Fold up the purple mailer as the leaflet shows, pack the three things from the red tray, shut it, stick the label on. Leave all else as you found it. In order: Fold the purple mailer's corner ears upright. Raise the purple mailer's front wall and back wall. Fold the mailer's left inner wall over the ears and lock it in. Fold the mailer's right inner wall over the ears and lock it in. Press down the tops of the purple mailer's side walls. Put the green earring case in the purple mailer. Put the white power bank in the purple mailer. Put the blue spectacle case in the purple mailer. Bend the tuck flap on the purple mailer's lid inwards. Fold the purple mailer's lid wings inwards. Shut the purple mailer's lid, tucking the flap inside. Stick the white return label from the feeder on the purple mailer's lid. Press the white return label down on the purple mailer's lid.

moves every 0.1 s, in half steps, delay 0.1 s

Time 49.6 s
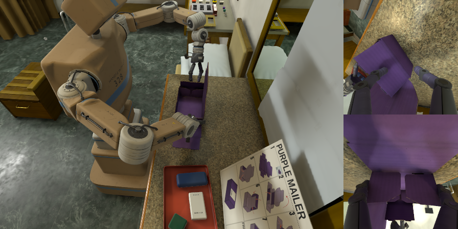C548 R519688406509570571401500514126t500425645i500584640e471616325 L529671464494588454555541572060t500539646i500463647e495606534

L474512472515456519500e510502468
L475516469517458516500e510494460
L477520469521460515500e513486447
L479526468525468510500i500495501e512482430
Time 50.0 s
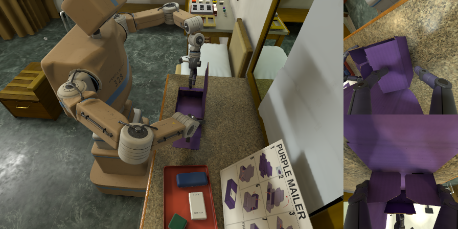C548 R519688406510570571401500514126t500425645i500584640e471616325 L525675458495593464525536590058t500539646i500464646e497605527

L483526469530478504500e510472414
L486524477526506495500
L490518486520532490500
L493514496516546490500
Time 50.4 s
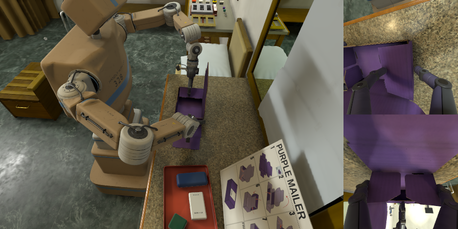C548 R519688406510569571401500513126t500425645i500584640e471616325 L522681453497598481527519594063t500539646i500460647e498600512

L493512498514548490500i500501500
L494512502514550490500
L495514505512548493500t500498500
L498516509511548493500t500493499i500509499
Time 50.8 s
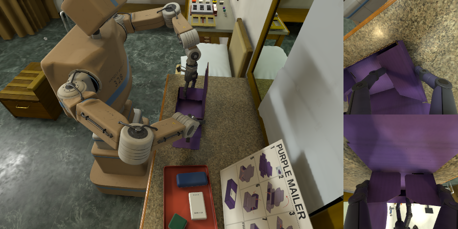C548 R519688406510569571401500514126t500425645i500584640e471616325 L522684453498600491559508580064t500539646i500459647e497598504

L501518510509550494500t500489499i500516498
L501520512505552495500t500493499i500512499
L501522510503548497500t500492499i500511499
L500516506501532498500t500494499i500506499
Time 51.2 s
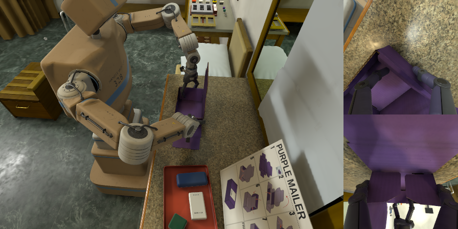C548 R519688406510570571401500514126t500425645i500584640e471616325 L522688456499600497583502555048t500533645i500469646e497598502

Lt500497500i500501500
L498500499498502501500t500499500i500497500
Lt500501500i500496500
Li500496501
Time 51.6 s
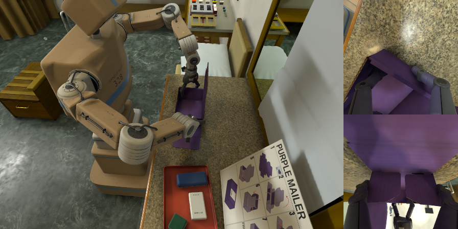C548 R519688406510569571401500514126t500425645i500584640e471616325 L523688456500600497586502551049t500533645i500468646e497599502

Lt500501501i500496501
L498500499t500498500i500500501
L500500500498492499500t500488498i500516497
L502502501497482495500t500484496i500522494
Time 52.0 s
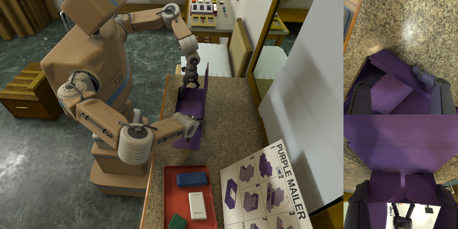C548 R519688406510569571401500514126t500425645i500584640e471616325 L523689456500600497585502552050t500533645i500467646e497599502

L502500501495476495500t500481495i500525493
L498500501495476495500t500480495i500522494e502500514
L498500501495476495500t500480495i500521494
L496500501497478495500t500479494i500522493
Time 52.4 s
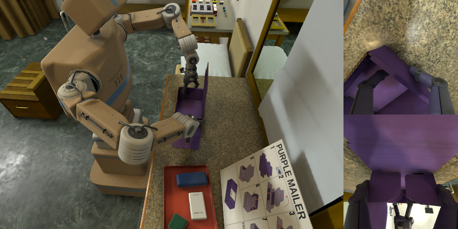C548 R519688406510569571401500514126t500425645i500584640e471616325 L524689456504600494576501564034t500526645i500476645e497599504

L496500501494476493500t500479493i500523492
L497500503494474493500t500479493i500524492
L497500503495474495500t500478492i500525491
L499500502495474495500t500478492i500526490
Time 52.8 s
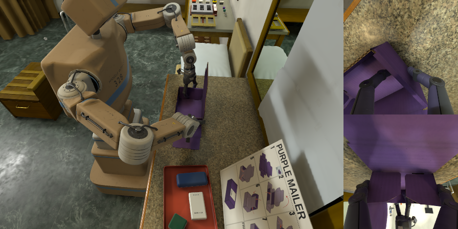C548 R519688406509569571401500513126t500426646i500584640e471616325 L524689456510599492562501579025t500521645i500480644e498600508

L499502504493476496500t500477491i500527489
L497502505493476496500t500477491i500528488
L498502507495476495500t500477490i500530487
L500504506495476495500t500477490i500532486
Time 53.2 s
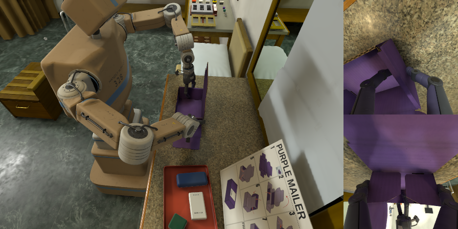C548 R519688406509569571401500513126t500426646i500584640e471616325 L524689457514598489548503588021t500518644i500480644e498602512

L500504508493474496500t500477489i500533484
L501504510493472496500
L501506510493472496500t500478489i500535482
L501506510493474496500t500478489i500536482
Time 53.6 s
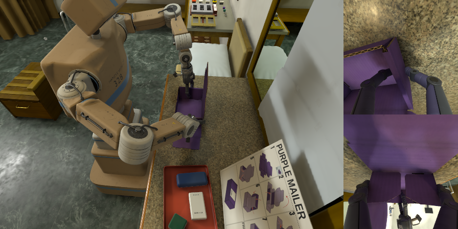C548 R519688406509569571401500513126t500426646i500584640e471616325 L525689457519597486531507595018t500515643i500481644e498603516

L502506508493476496500t500478489i500537481
L502506508493476496500t500478488i500538479
L502508508495482497500t500478488i500539478
hold
